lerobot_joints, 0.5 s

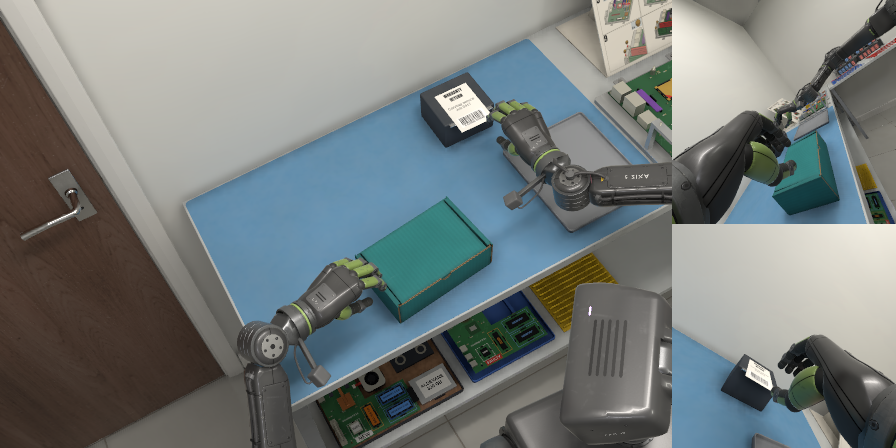R joints 91 44 -101 102 -4 -54 100, 665 -164 984, 75 4 -67, 66 4 75, 29, tips 15 25 124, 21 69 125, 4 69 125, -12 69 122, -27 71 109. L joints 27 54 0 110 119 -70 -41, 422 207 1023, 20 -61 -77, -24 73 -64, 21, tips 15 -29 124, 21 -65 125, 4 -64 125, -12 -65 122, -27 -67 109. Torso joints 335. Base. Camera -217 365 2231, 55 -11 -83, -38 -92 -13
{"right_j1.pos": 90.8, "right_j2.pos": 44.2, "right_j3.pos": -101.4, "right_j4.pos": 102.2, "right_j5.pos": -3.8, "right_j6.pos": -54.4, "right_j7.pos": 99.7, "right_grip.pos": 30, "right_thumb_x.pos": 14.9, "right_thumb_y.pos": 25.2, "right_thumb_z.pos": 124.4, "right_index_x.pos": 21.1, "right_index_y.pos": 69.2, "right_index_z.pos": 125.2, "right_middle_x.pos": 4.3, "right_middle_y.pos": 69.1, "right_middle_z.pos": 125.1, "right_ring_x.pos": -12.1, "right_ring_y.pos": 69.4, "right_ring_z.pos": 122.0, "right_little_x.pos": -27.4, "right_little_y.pos": 71.4, "right_little_z.pos": 109.5, "left_j1.pos": 27.2, "left_j2.pos": 53.7, "left_j3.pos": -0.3, "left_j4.pos": 110.3, "left_j5.pos": 119.1, "left_j6.pos": -69.7, "left_j7.pos": -41.4, "left_grip.pos": 22, "left_thumb_x.pos": 15.0, "left_thumb_y.pos": -28.9, "left_thumb_z.pos": 124.2, "left_index_x.pos": 21.0, "left_index_y.pos": -65.0, "left_index_z.pos": 125.4, "left_middle_x.pos": 4.2, "left_middle_y.pos": -64.4, "left_middle_z.pos": 125.0, "left_ring_x.pos": -12.3, "left_ring_y.pos": -65.4, "left_ring_z.pos": 121.7, "left_little_x.pos": -27.4, "left_little_y.pos": -67.1, "left_little_z.pos": 109.4, "t1.pos": 335.0, "forward.pos": 0.0, "left.pos": 0.0, "turn_left.pos": 0.0}

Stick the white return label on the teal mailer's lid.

{"right_j1.pos": 88.6, "right_j2.pos": 43.1, "right_j3.pos": -101.8, "right_j4.pos": 100.0, "right_j5.pos": -7.1, "right_j6.pos": -54.1, "right_j7.pos": 102.1, "right_grip.pos": 30, "right_thumb_x.pos": 14.9, "right_thumb_y.pos": 24.9, "right_thumb_z.pos": 124.4, "right_index_x.pos": 21.0, "right_index_y.pos": 68.6, "right_index_z.pos": 125.3, "right_middle_x.pos": 4.3, "right_middle_y.pos": 68.7, "right_middle_z.pos": 125.1, "right_ring_x.pos": -12.1, "right_ring_y.pos": 69.3, "right_ring_z.pos": 122.0, "right_little_x.pos": -27.4, "right_little_y.pos": 71.2, "right_little_z.pos": 109.4, "left_j1.pos": 27.4, "left_j2.pos": 53.7, "left_j3.pos": -0.3, "left_j4.pos": 110.3, "left_j5.pos": 119.1, "left_j6.pos": -69.8, "left_j7.pos": -41.2, "left_grip.pos": 22, "left_thumb_x.pos": 15.0, "left_thumb_y.pos": -28.4, "left_thumb_z.pos": 124.8, "left_index_x.pos": 21.0, "left_index_y.pos": -65.1, "left_index_z.pos": 125.4, "left_middle_x.pos": 4.2, "left_middle_y.pos": -64.2, "left_middle_z.pos": 125.0, "left_ring_x.pos": -12.4, "left_ring_y.pos": -65.6, "left_ring_z.pos": 121.7, "left_little_x.pos": -27.3, "left_little_y.pos": -66.9, "left_little_z.pos": 109.4, "t1.pos": 333.8, "forward.pos": 0.0, "left.pos": 0.2, "turn_left.pos": 0.0}
